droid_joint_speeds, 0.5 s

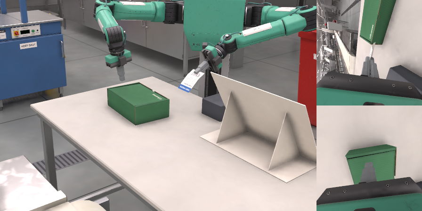R joints 100 50 -106 80 -73 86 -19, 650 -360 133, -12 11 -99, -73 67 17, 0. L joints 102 33 -112 114 29 -36 -11, 632 -14 182, 64 -58 -50, -37 34 -87, 0. Torso joints 600. Base. Camera 2431 199 759, -90 -20 -38, -22 98 1

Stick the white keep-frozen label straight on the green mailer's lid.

[-0.02, -0.01, 0.02, -0.09, 0.00, 0.03, -0.03, 0.99, -0.02, -0.60, 0.08, -0.46, 0.16, -0.05, 0.03, 0.99, 0.001, 0.000, 0.000, 0.000]
